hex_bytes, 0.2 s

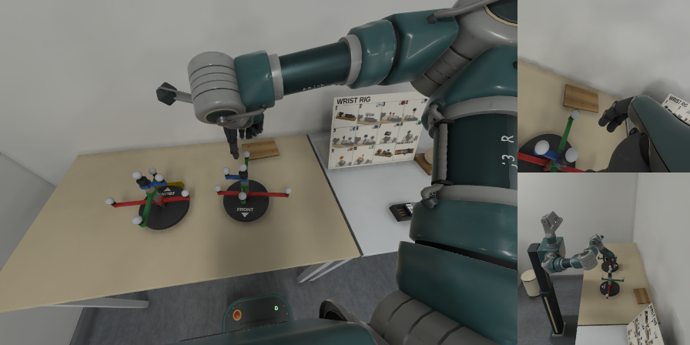R -48 319 344, 0 100 0, 24 0 97, 60, tips 15 9 125, 23 84 125, 6 84 125, -10 40 66, -21 39 59. Base. Head -8 52. Camera 632, 0 79 61, 100 0 0

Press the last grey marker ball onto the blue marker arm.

done
